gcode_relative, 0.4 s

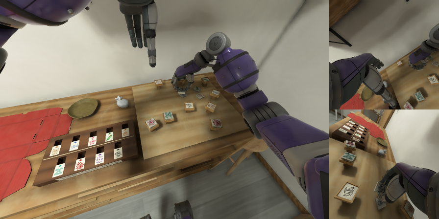R 564 -221 884, 1 -1 -100, 43 90 0, 28, tips 15 24 124, 24 67 125, 7 68 125, -10 42 56. L 480 -64 1109, 0 0 -100, -100 0 0, 96, tips 15 12 123, 21 -106 124, 4 -106 125, -13 -107 122. Base. Head -16 50. Camera 182 -22 1229, 62 -18 -77, -28 -96 0

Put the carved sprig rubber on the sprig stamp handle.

T1 G91 G1 X-65.9 Y-4.9 Z8.4 A0.0 B-0.1 C4.7 S13.4
